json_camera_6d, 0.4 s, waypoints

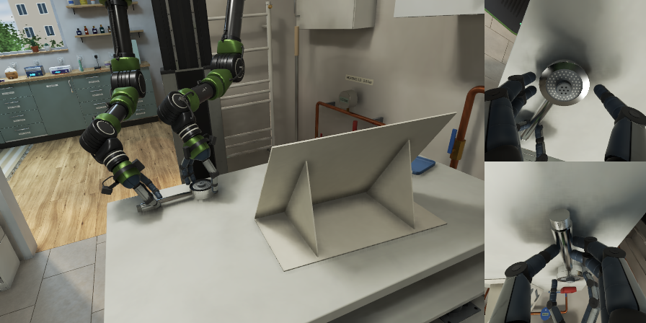R -250 113 873, 51 69 52, -37 -37 85, 15, tips 0 -17 145, 12 17 146, -12 14 145. L -122 66 909, 8 90 43, 77 22 -60, 89, tips 0 54 145, 12 -52 147, -12 -52 147. Base. Camera 480, -8 -90 -43
{"right": {"position": [-0.250, 0.113, 0.873], "rotation": [-0.778, 0.624, -0.070, -0.372, -0.369, 0.852], "gripper": 0.015, "thumb": [0.000, -0.017, 0.145], "index": [0.012, 0.017, 0.146], "middle": [-0.012, 0.014, 0.145]}, "left": {"position": [-0.122, 0.066, 0.909], "rotation": [0.634, -0.379, 0.674, 0.769, 0.215, -0.602], "gripper": 0.089, "thumb": [0.000, 0.054, 0.145], "index": [0.012, -0.052, 0.147], "middle": [-0.012, -0.052, 0.147]}, "base": [0.000, 0.000, 0.000]}

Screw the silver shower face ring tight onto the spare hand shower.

{"right": {"position": [-0.250, 0.114, 0.873], "rotation": [-0.779, 0.623, -0.070, -0.371, -0.369, 0.852], "gripper": 0.001, "thumb": [0.000, 0.001, 0.137], "index": [0.012, 0.000, 0.139], "middle": [-0.012, 0.000, 0.139]}, "left": {"position": [-0.124, 0.066, 0.909], "rotation": [0.420, -0.414, 0.807, 0.905, 0.123, -0.408], "gripper": 0.090, "thumb": [0.000, 0.055, 0.146], "index": [0.012, -0.053, 0.147], "middle": [-0.012, -0.053, 0.147]}, "base": [0.000, 0.000, 0.000]}
